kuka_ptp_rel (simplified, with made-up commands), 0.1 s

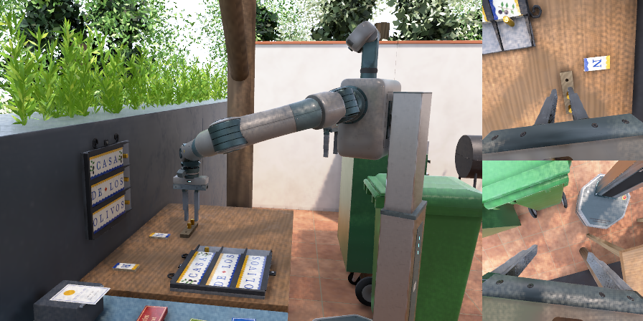R joints 91 88 -96 142 -94 87 -126, 346 -415 1036, 0 0 -100, 0 100 0, 128. L joints 68 61 -87 93 78 -74 -31, 575 445 867, -1 0 -100, 90 43 -1, 28. Torso joints 801. Base. Camera -401 1556 1367, 55 -82 -18, -83 -56 1

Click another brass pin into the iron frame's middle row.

L: PTP_REL {A1 0.01, A2 -0.69, A3 0.11, A4 -0.72, A5 -0.02, A6 -0.10, A7 -0.06}
